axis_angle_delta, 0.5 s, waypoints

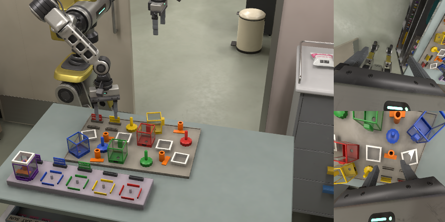R 301 -491 105, 7 -17 -98, -90 -43 1, 60. L 399 -53 306, 0 0 -100, 0 -100 0, 110. Base. Camera 895 -1863 1123, -21 80 -56, 97 25 0

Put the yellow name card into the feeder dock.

right position: -0.1 8.3 -1.7; rotation: -0.13 -0.05 -0.99 23.1
left position: 0.0 0.0 0.0; rotation: -0.99 0.14 -0.06 0.1
